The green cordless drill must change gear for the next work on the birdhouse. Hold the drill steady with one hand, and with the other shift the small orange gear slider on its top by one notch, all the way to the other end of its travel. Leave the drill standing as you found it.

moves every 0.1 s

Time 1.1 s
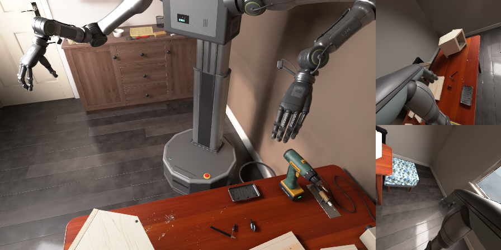C541 R323650505500600500448500415115t518487647i525624648m505625649r485625645l467623622e363630600 L579646420500600500552500585114t518513647i525376648m505376649r485375645l467377622e654545482

R500499501 L502498502
Rt508504502i500504499m500501500
Rt544531501i502518492m500511498r500505499l500501500
Rt568567484i504534480m500527495r498514495l497505497
Rt558596460i506539471m500541486r496535482l492512492 L501497503
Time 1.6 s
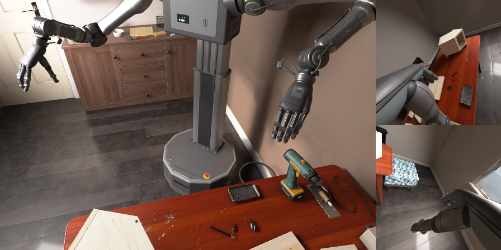C541 R323650505500600500448500415097t578533641i528649636m505645646r484636641l465625621e363630600 L579646420500600500552500585114t518513647i525376648m505376649r485375645l467377622e654546482

Rt511601444i505528477m501542476r495538476l488519484
Rt479572457m501522485r497523485l489519481
Rt478534479i501505494m500512489r498511490l495507493
Rt488509496m500504496r499505495l498503497
Rt496495508i501490509m500468519r500489509l500496504
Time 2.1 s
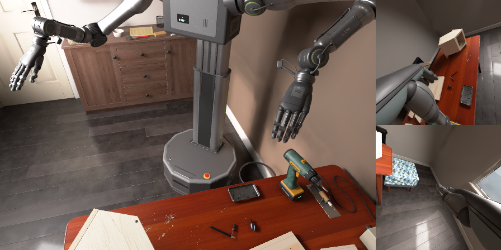C541 R323650505500600500448500415036t571621590i532669618m505679625r480670619l453644605e363630600 L579646421500600500552500585114t518513647i525376648m505376649r485375645l467377622e654545482

Rt490486516i502477519m500401517r504430525l504467519
Rt481479519i503471522m501375469r508383492l514419509
Rt474482513i502478514m501412433r508398441l519408466
Rt478489505i501488506m501469439r505451429l512442443
Rt490493501i500491504l508483456
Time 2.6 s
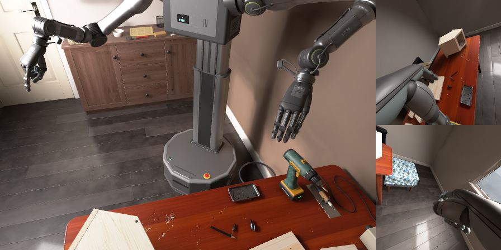C541 R323650505500600500448500415000t540597612i535636642m506547581r488544577l472543576e363630600 L579646421500600500552500585114t518513647i525376648m505376649r485375645l467377622e654545482

Rt497497499m500501491l503500485
Rt501496502r500500496l501501494
Rt500497501l501501498 L502496499499497500500t500497501i500504501m500504500r500504500l500503501
Rl501501498 L502493495498493500500t500493501i500507501m500507500r500507500l500505503
Rl500500498 L502489490497487500500t500490501i500509500m500510500r500510500l500507504
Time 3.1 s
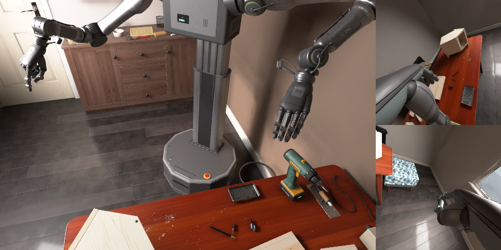C541 R323650505500600500448500415000t539593612i535631644m506548576r488545570l474544567e363630600 L579645419500600499549500587108t518507648i525382650m505381649r485380645l466381624e654546482

L502487486496481500500t500495500i500504500m500505500r500505500
L501487485495477500500t500497500i500503500m500505500r500505500l501502501
L500489486494475501500t499500500i500501500m500501500r500504500l500502501
L498492490493475501500t500489501i500506500m500503500
L496495493492475502500t500499500i500501500r500501500
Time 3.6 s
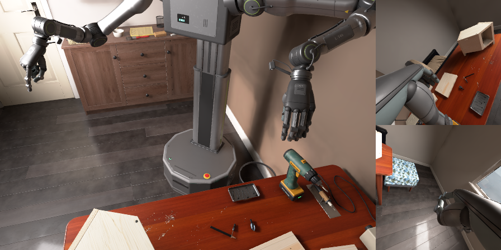C541 R323650505500600500448500415000t539593612i535631644m506548576r488545570l473544565e363630600 L579641413500600493521507597092t518498649i525389649m505387649r485388645l467387627e658564484

L495498496490476503500t500499500i500501500
L495501498489476504500t500488501i500507501m500505500
L495502500488477505500t500501500i500501500m500501500
L496504501488477506500t500497500i500502500m500502500
L498504503488477507500t500507498i500496499m500498500
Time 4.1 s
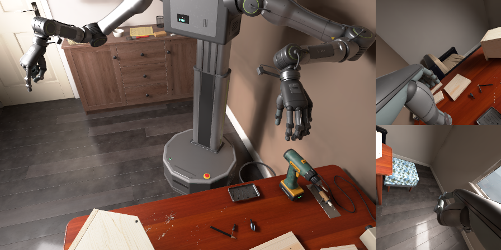C541 R323650505500600500448500415000t539593612i535631644m506548576r488545570l473544565e363630600 L577642412499598480493520598088t518496649i525391650m505390649r485388645l467387627e656595485

L500506504488477508500t500504499
L503506505488477508500
L505507507489477508500
L508508508489477508500
L509508509489478508500
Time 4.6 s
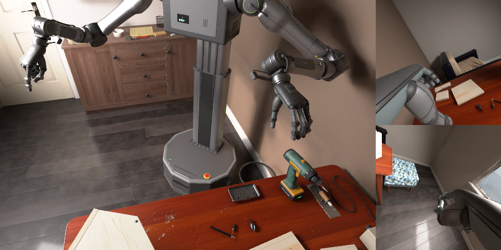C541 R323650505500600500448500415000t539593612i535631644m506548576r488545570l473544565e363630600 L578644412497594465463531587094t517500648i525389649m505389649r485388645l467387627e647621490

L512509509489478508500
L513510510489477508500
L515511511489477508500
L516512513489477508500
L517513513489477508500
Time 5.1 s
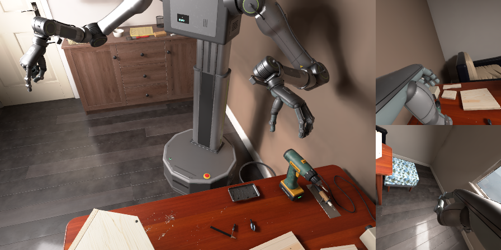C541 R323650505500600500448500415000t539593612i535631644m506548576r488545570l473544565e363630600 L583648415500587450434537565094t517500648i525389649m505389649r485388645l467387627e637640500

L517513514490477508500
L518514515490477507500
L518515515490476507500
L518517516489476506500
L518518517489476505500
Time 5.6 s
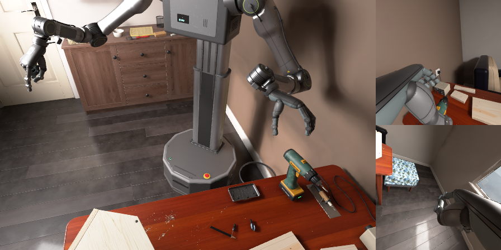C541 R323650505500600500448500415000t539593612i535631644m506548576r488545570l473544565e363630600 L590653420509580440414537536094t518500648i525389649m505389649r485388645l467387627e626654510

L517519518489476504500
L516520519488476503500
L514522519488476503500
L513524519488476502500
R501499501 L510526519487477501500
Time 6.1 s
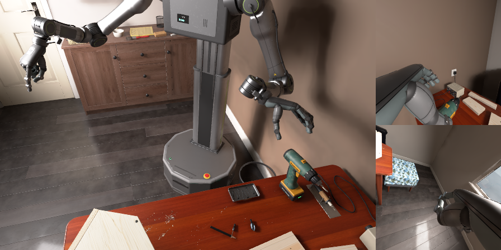C541 R323650505500600500448500415000t539593612i535631644m506548576r488545570l473544565e363630600 L597661427525571434407536503094t518500648i525389649m505389649r485388645l467387627e612664521

L506528518487477500500
L500532517486478499500
L494535515485478498500
L489535512486481497500
L485532508487485497500
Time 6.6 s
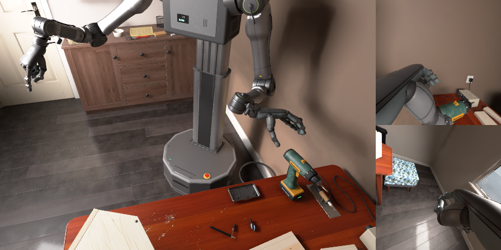C541 R323650505500600500448500415000t539593612i535631644m506548576r488545570l473544565e363630600 L597671432544559432410535473094t518500648i525389649m505389649r485388645l467387627e594672530

L487525505491490498500
L491515503
L496507501497498500500
L500502501
hold
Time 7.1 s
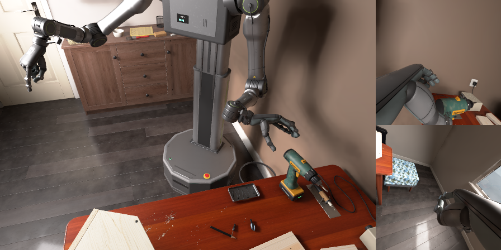C541 R323650505500600500448500415000t539593612i535631644m506548576r488545570l473544565e363630600 L594677433551552431414534462094t518500648i525389649m505389649r485388645l467387627e586674531

hold
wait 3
L503500501
hold
hold
hold
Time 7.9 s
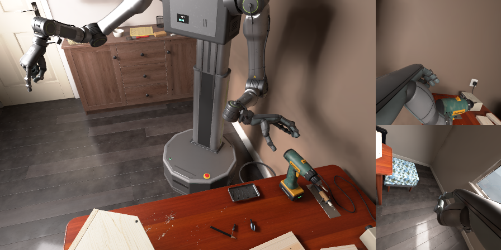C541 R323650505500600500448500415000t539593612i535631644m506548576r488545570l473544565e363630600 L594678433551552431414534462094t518500648i525389649m505389649r485388645l467387627e586674531

hold
L508508490t500498500i500503500m500502500r500502500l500502501
L514516480t500495500i500506500m500505500r500505500l501504502
L522524469i500506500m500505500r500505500l501504502
L526527464501500500500t500495500i500506500m500505500r500505500l500503501
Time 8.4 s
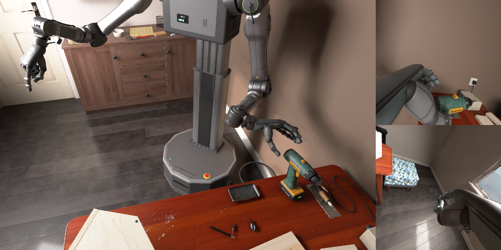C541 R323650505500600500448500415000t539593612i535631644m506548576r488545570l473544565e363630600 L598682427551552431414534462084t518496648i525395649m505393649r485392645l467391629e589673528

L526527465t500496500i500506500m500505500r500505500l500503501
L523523469t500496500i500506500m500505500r500505500l500505501
L519519476t500496500i500506500m500505500r500505500l500503500
L515514481500500500500t500496500i500505500m500505500r500505500l499501499
L510509488t500496500i500505500m500505500r500505500l499497498
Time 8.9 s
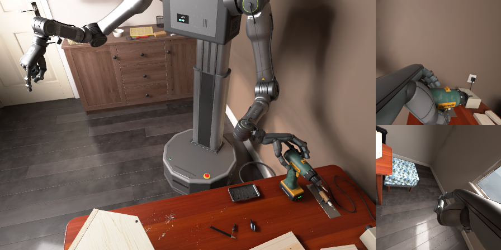C541 R323650505500600500448500415000t539593612i535631644m506548576r488545570l473544565e363630600 L605690416551552431414534462069t518490648i525404649m505401649r485400645l468401632e595670517

Lt500496500i500505500m500505500r500505500l499496498
L503502498t500496500i500505500m500505500r500505500l499496498
Lt500495500i500505500m500505500r500505500l499491498
Lt500495500i500505500m500505500r500505500
Lt500495500i500505500m500505500r500505500
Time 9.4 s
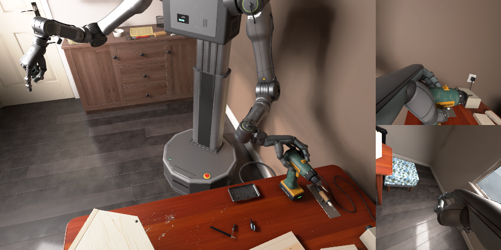C541 R323650505500600500448500415000t539593612i535631644m506548576r488545570l473544565e363630600 L606691415551552431414534462055t518483648i525411649m505409649r485408645l468395630e596670516

Lt500496500i500499500m500505500r500505500
L501500500t500496500i500499500m500505500r500505500
Lt500496500m500505500r500505500
Lt500499500m500501500r500505500
Lt501486498i500508499m500504499l500499500
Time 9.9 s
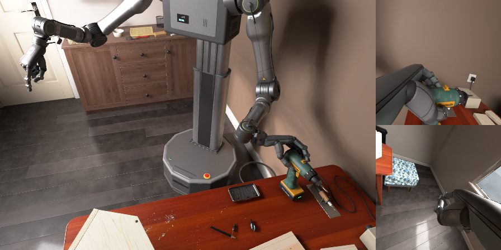C541 R323650505500600500448500415000t539593612i535631644m506548576r488545570l473544565e363630600 L606691415551552431414534462050t518480648i525410649m505413650r485415645l468394630e596670516

Lt502471493i500516497m500508497
Lt503461488i499521495m500512496l500501500
Li499520495
L501499501t503462488i499522495m500514496r500502500
Ll500501500
hold
Ll500501500
R506499496499498500500 L501496501
R515499487498494499500 L501491501
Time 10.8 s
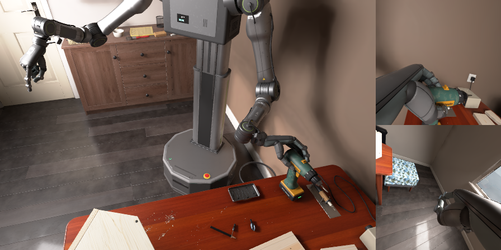C541 R323650505500600500448500415000t539593612i535631644m506548576r488545570l473544565e363630600 L606691415551552431414534462046t518476648i525412649m504413649r485419645l468397630e596670516

R528498474496488499500 L500482501i500523494l500501500
R540498463495483499500 L499472501
R549498455494479499500 L491464500500504500500t506462488m502515495r500505499
R554497451493477499500 L478462499500509500500
R556496450492475499500 L462462498499515500500t509462488i498519495m502516495l500501500
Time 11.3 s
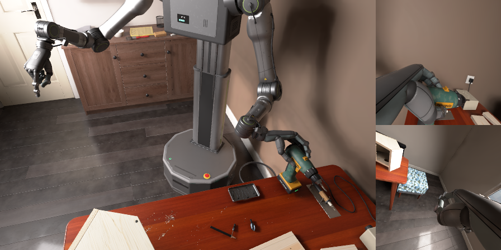C541 R335650493502600495464496407000t539593612i535631644m506548576r488545570l473544565e368635590 L606685415550553431413534464045t514476648i526414649m504413650r485420645l468398630e598669516

R557496451491475499500 L449465497499519500500r500502499
R557495451491475499500 L441468497499522500500
R557495452490475500500 L438471496499523500500
R558494452490475500500 L436474495499524500500
R559493452489475501500 L436476494499525500500
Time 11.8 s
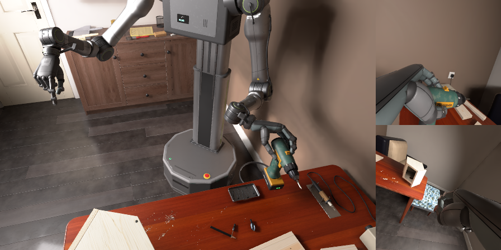C541 R359648471506599485499485401000t539593612i535631644m506548576r488545570l473544565e377640575 L583673412529553420407534489045t516476648i525414649m504413650r485421644l468399630e587673522

R559493453489476501500 L435478493499526500500
R559492453489476502500 L435478493498526500500
R559492454488477502500 L435479493498526500500t508461488r500502500l500501500
R560492454488477502500 L434479493498526500500
R560492455488477503500 L434480493499526500500
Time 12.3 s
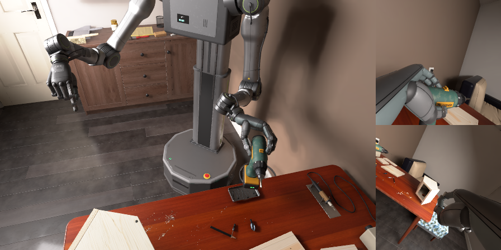C541 R379646454509596475527473407000t539593612i535631644m506548576r488545570l473544565e389643558 L560667408505553415408534516045t516476648i525414649m504413650r485421644l468399630e575676528

R560492455488477503500 L433480493499526501500i499520495r500499500l500501500
R560492455487478503500 L434480493499526501500
R561492455487479503500 L433480492499527501500
R561493456487479503500 L433481492499527501500r501502499l500501500
R561492456487480504500 L433482492499527501500
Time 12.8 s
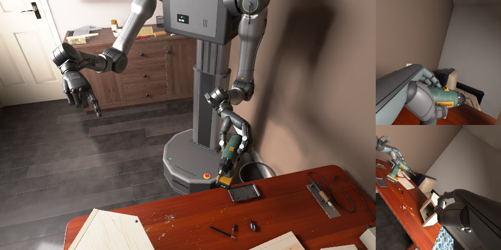C541 R404643434515591462555461426000t539593612i535631644m506548576r488545570l473544565e402642543 L532660404474553419419534548045t517476648i525414649m504414650r485420644l467401630e566676528

R561493456487480504500 L433481492499527501500
R561493456487481504500 L433481492499527501500t508461487r500503499l500501500
R561494456487481505500 L432481491500527501500
R562494457488481505500 L432482491500527501500
R562494457488482506500 L432482491500527501500
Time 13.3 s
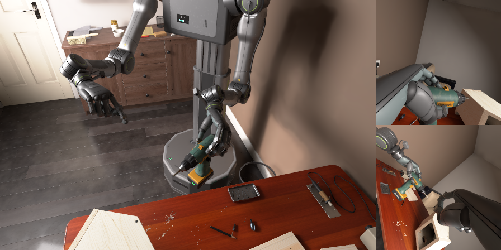C541 R427641417521586453574455450000t539593612i535631644m506548576r488545570l473544565e415635528 L506655401449553432440534572045t518477648i524414649m504414649r485422644l467402630e560675521

R561494456489482507500 L432482491499527501500r500501500l500501500
R556494459490484507500 L437482492499525501500
R547494465491487507500 L446484493499521501500
R533495476494491505500 L461487496500516501500t506461487r500500501
R519496487496494503500 L476490499
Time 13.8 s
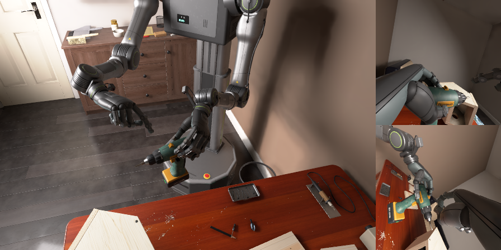C541 R448640400524582447586457472000t539593612i535631644m506548576r488545570l473544565e425622514 L483651397432553450463535586045t519476648i524414649m504414650r485422644l467403630e556672509

R508497496 Lr500499500
Lr500497500
hold
Lt505461488r500502499
Lr500505499
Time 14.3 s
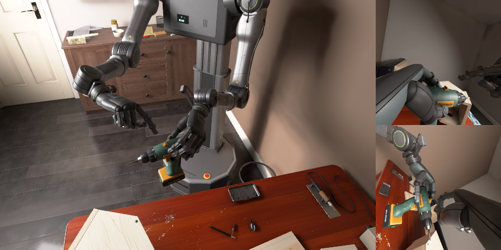C541 R450639399524581447587457475000t539593612i535631644m506548576r488545570l473544565e426619512 L480650397429553453467534588045t518476648i524414649m504414650r485419644l467403630e555672507

hold
hold
R500497505 L499495503t506461487r500499500l500501500
R500496505 L498494504
hold
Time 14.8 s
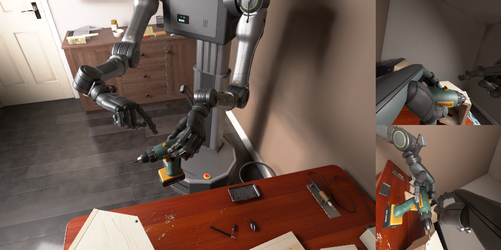C541 R450639399524581447587457475000t539593612i535631644m506548576r488545570l473544565e426620512 L479650397429552453467534588045t517477648i524414649m504414650r485421644l467404630e555672507

R500497504 Lr500502500
hold
hold
R500506499 Lr500499500l500501500
R501513495
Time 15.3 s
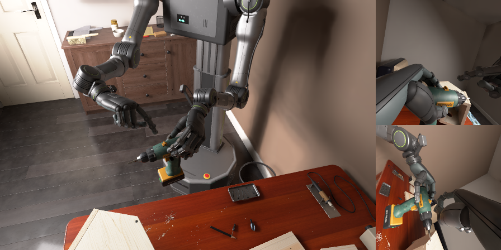C541 R450640399524581447587457475000t539593612i535631644m506548576r488545570l473544565e426620512 L479650397429552453467534588045t517477648i524414649m504414650r485421644l467405630e555672507

R501520492
R502522491 Lr501502500
R504520493
R506517497
R508510501 Lt507461487i500519495r500499500l500501500
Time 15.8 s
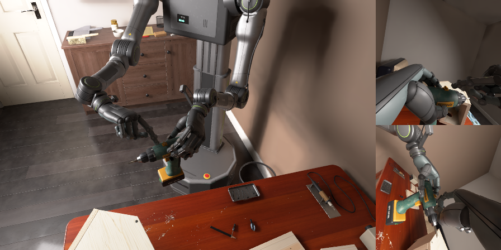C541 R451648395525581447587457475000t539593612i535631644m506548576r488545570l473544565e427615510 L479650397429553453467534588045t517477648i524414649m504414650r486421645l467405630e555672507

R509505504
R510501506
R511499507 Lr500501499
R511498508
R512498508 Lr500503499l500501500
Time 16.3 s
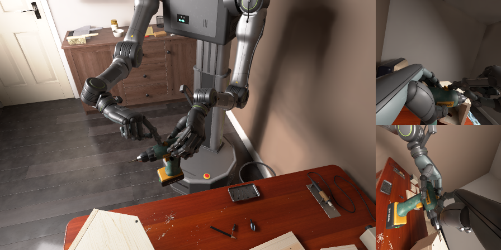C541 R454649396524581446587457474000t539593612i533629645m506548576r488545570l473544565e429618511 L479650397429553453467534588045t517477648i525414649m504414650r485421644l467406630e555672508

R512498508
R512498507
R508498506i501502499
R505499505i502503498
R499497503500500501500i503505498 Lm501515494r500501500l500501500
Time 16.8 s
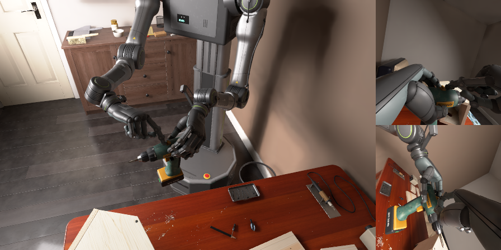C541 R457649397524581446586457474000t539593612i532627645m506548576r488545570l473544565e431621512 L480650397429553453467534588045t517477648i525414649m504414650r485421644l467407630e555672508

R493494502i504505498
R487487502
R483480504i504505498
R478475505i501502500 Li499519496r500499500l501501500
R478474505i499499501
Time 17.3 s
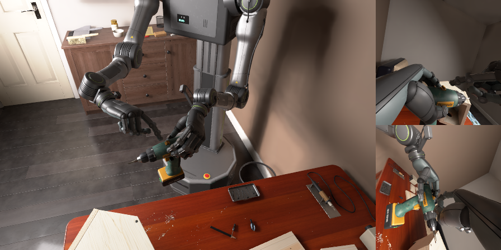C541 R452644397524581446587457474000t539593612i536633644m506548576r488545570l473544565e429619512 L479650397429552453467534588045t518477648i525414649m504414649r485421644l467408630e554672507

R482479504
Li499519495r500502499l500501500
hold
hold
Lr500502500l500501500
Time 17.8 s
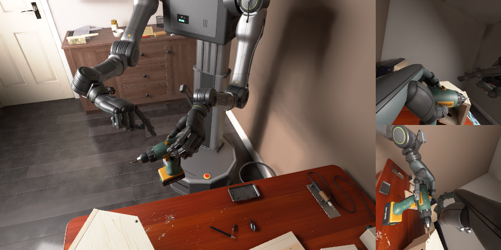C541 R448640397524581447587458474000t539593612i535631644m506548576r488545570l473544565e425617511 L479650397429552453467534588045t518477648i524414649m504414649r485421644l467409630e555672507

hold
R499496504 L502496503
R495489510 L510498505499496501500r500499500l500501500
R490481519 L521500507499492501500
R483475533 L537503510498486501500
